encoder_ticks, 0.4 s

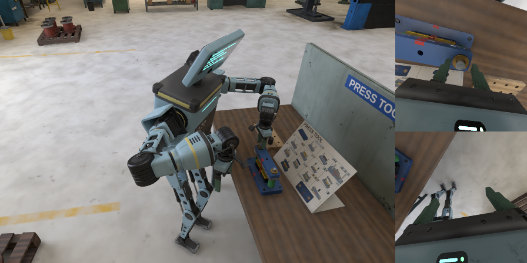R joints 131 73 -101 121 107 -100 49, 345 -350 314, 0 1 -100, 0 -100 -1, 110. L joints 95 36 -89 116 85 -90 -64, 385 129 164, 0 0 -100, -60 80 0, 49. Torso joints 507. Base. Camera 583 -1029 1087, -37 71 -60, 89 46 0
3533,2874,894,3429,3265,911,2611,110,3130,2462,1035,3366,3018,1024,1321,49,507,0,0,2048

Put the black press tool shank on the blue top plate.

3534,2874,895,3429,3266,910,2611,110,3151,2580,1046,3390,3043,1018,1220,49,507,0,0,2048
